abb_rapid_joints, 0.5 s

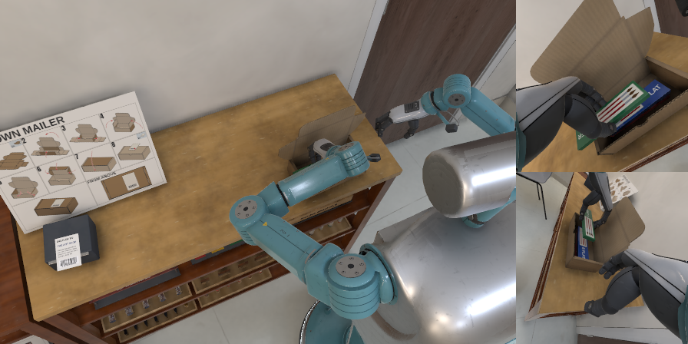R joints 45 46 -29 118 72 -81 -11, 462 -188 921, 0 0 -100, 52 85 0, 62, tips 15 8 124, 21 86 125, 4 86 126. L joints 68 23 -73 121 29 -106 82, 459 55 896, -1 0 -100, -100 -6 1, 36, tips 15 -20 124, 21 -71 125, 4 -72 125. Torso joints 265. Base. Camera -40 516 1964, 45 -23 -87, -40 -91 3
T_ROB_R: MoveAbsJ [44.8,46.4,-29.3,118.1,71.5,-80.8,-11.3], vmax, fine, tool0;
T_ROB_R: g_MoveTo 62.3;
T_ROB_R: Set_thumb [14.8,8.3,124.1];
T_ROB_R: Set_index [21.3,85.6,125.5];
T_ROB_R: Set_middle [4.4,85.6,125.7];
T_ROB_L: MoveAbsJ [68.4,22.9,-73.1,120.8,28.6,-105.8,82.2], vmax, fine, tool0;
T_ROB_L: g_MoveTo 36.2;
T_ROB_L: Set_thumb [15.1,-20.4,124.5];
T_ROB_L: Set_index [20.8,-71.4,125.1];
T_ROB_L: Set_middle [3.5,-71.9,125.3];
Set_torso [264.8];
Set_base [0.0,0.0,0.0];

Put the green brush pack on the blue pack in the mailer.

T_ROB_R: MoveAbsJ [44.7,46.4,-29.2,118.0,71.5,-80.6,-11.4], vmax, fine, tool0;
T_ROB_R: g_MoveTo 62.4;
T_ROB_R: Set_thumb [15.5,8.6,124.1];
T_ROB_R: Set_index [21.2,85.9,125.5];
T_ROB_R: Set_middle [4.4,85.3,125.7];
T_ROB_L: MoveAbsJ [66.0,15.8,-77.5,109.2,22.9,-99.3,82.1], vmax, fine, tool0;
T_ROB_L: g_MoveTo 21.8;
T_ROB_L: Set_thumb [16.4,-39.4,120.3];
T_ROB_L: Set_index [21.0,-59.1,122.3];
T_ROB_L: Set_middle [3.8,-64.5,123.3];
